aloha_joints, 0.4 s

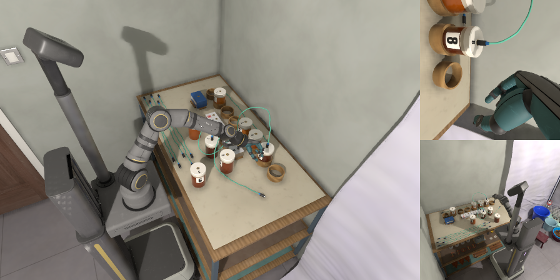R joints -32 38 -41 93 -32 9 7, 635 -84 210, 19 -68 -71, 96 27 0, 15, tips 13 20 104, 13 58 105, 6 36 62. Torso joints 566. Base. Camera 71 -706 1187, 30 61 -73, 90 -43 0
[-0.557, 0.671, -0.720, 1.625, -0.564, 0.156, 0.129, 0.18, 0.013, 0.020, 0.104, 0.013, 0.058, 0.105, 0.006, 0.036, 0.062, 0.566, 0.000, 0.000, 0.000]

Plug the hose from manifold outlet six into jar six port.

[-0.409, 0.880, -0.753, 1.729, -0.564, -0.359, 0.089, 0.18, 0.013, 0.020, 0.104, 0.013, 0.059, 0.106, 0.006, 0.036, 0.062, 0.566, 0.000, 0.000, 0.000]
